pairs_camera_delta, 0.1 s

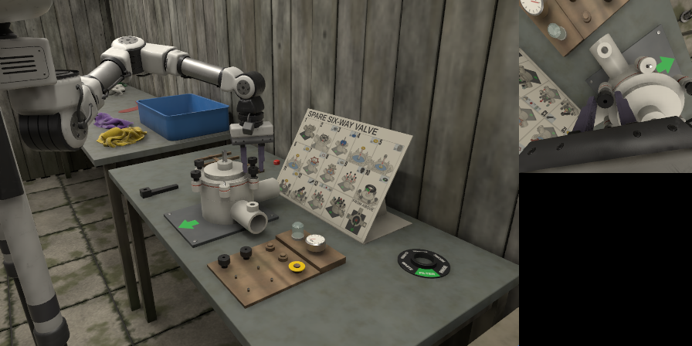R -18 -17 1086, 3 93 37, -99 9 -14, 33. Base. Camera 1310, -3 -93 -37

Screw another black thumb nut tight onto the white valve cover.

position x=+0 y=-1 z=+1 rotation rx=-1.0 ry=-27.9 rz=-11.0 grip=-18 | base forward=+0 left=+0 turn_left=+0.0
